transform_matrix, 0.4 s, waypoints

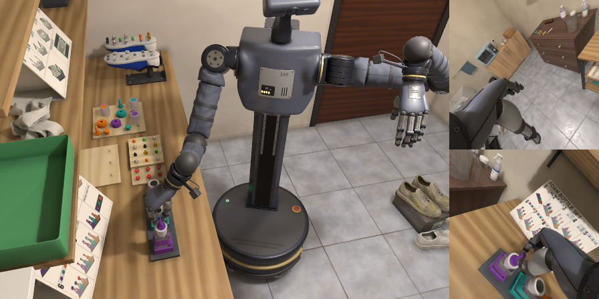R 611 -324 158, 3 -4 -100, 60 -79 5, 0, tips 15 36 124, 16 58 125, 6 45 63, -10 43 56, -22 41 51. L 420 354 471, 0 0 -100, -100 0 0, 96, tips 15 12 123, 21 -106 124, 4 -106 125, -13 -107 122, -28 -104 102. Base. Camera 1352 -9 1184, -73 -10 -68, -15 99 1
right matrix: 0.796 0.604 0.031 0.611 0.605 -0.795 -0.042 -0.324 -0.001 0.052 -0.999 0.158; gripper: 0.000; thumb: 0.015 0.036 0.124; index: 0.016 0.058 0.125; middle: 0.006 0.045 0.063; ring: -0.010 0.043 0.056; little: -0.022 0.041 0.051
left matrix: 0.001 -1.000 0.000 0.420 -1.000 -0.001 -0.001 0.354 0.001 0.000 -1.000 0.471; gripper: 0.096; thumb: 0.015 0.012 0.123; index: 0.021 -0.106 0.124; middle: 0.004 -0.106 0.125; ring: -0.013 -0.107 0.122; little: -0.028 -0.104 0.102
base: 0.000 0.000 0.000

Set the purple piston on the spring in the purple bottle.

right matrix: 0.795 0.605 0.035 0.611 0.606 -0.794 -0.047 -0.324 -0.001 0.059 -0.998 0.154; thumb: 0.017 0.050 0.119; index: 0.018 0.044 0.121; little: -0.021 0.040 0.052
left matrix: 0.000 -1.000 0.000 0.421 -1.000 0.000 -0.001 0.354 0.001 0.000 -1.000 0.470
